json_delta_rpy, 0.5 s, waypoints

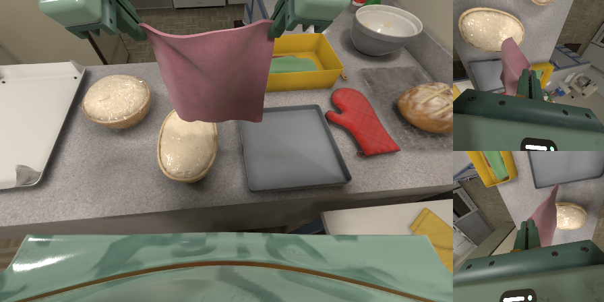R 424 -78 385, 48 16 -86, -87 -3 -50, 3. L 413 137 386, 49 -15 -86, 87 3 49, 3. Base. Head 0 60. Camera 106 -1 547, 50 0 -87, 0 -100 0

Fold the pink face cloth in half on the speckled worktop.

{"right": {"position": {"x": -0.4, "y": 0.9, "z": 0.3}, "rotation": {"roll": -0.1, "pitch": -0.2, "yaw": 0.0}, "grip": 0.01}, "left": {"position": {"x": -0.4, "y": 0.7, "z": 0.1}, "rotation": {"roll": 0.0, "pitch": -0.1, "yaw": -0.1}, "grip": 0.01}, "base": {"forward": -15.8, "left": 104.9, "turn_left": 1.8}}
